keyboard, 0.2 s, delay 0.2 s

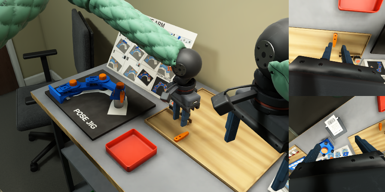R 196 364 325, 0 100 0, -42 0 91, 110. L 122 572 672, 0 100 0, -54 0 84, 30. Base. Camera 663, 0 58 81, 100 -1 0

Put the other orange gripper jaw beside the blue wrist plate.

L> d1 f14 s1 q1
